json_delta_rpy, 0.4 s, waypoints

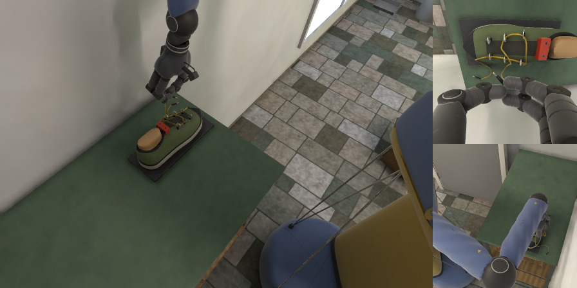R 729 -366 156, 23 2 -97, 64 75 17, 0, tips 0 -8 157, 15 7 160, -15 6 159. Base. Camera 585 218 792, -2 -54 -84, -100 -4 5

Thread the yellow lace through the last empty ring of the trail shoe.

{"arm": {"position": {"x": -15.7, "y": 21.4, "z": -10.8}, "rotation": {"roll": 1.3, "pitch": -12.8, "yaw": 10.2}, "thumb": {"thumb_x": 0.0, "thumb_y": 1.0, "thumb_z": -0.7}, "index": {"index_x": 0.0, "index_y": -1.3, "index_z": -0.4}, "middle": {"middle_x": 0.0, "middle_y": -0.3, "middle_z": -0.4}}}
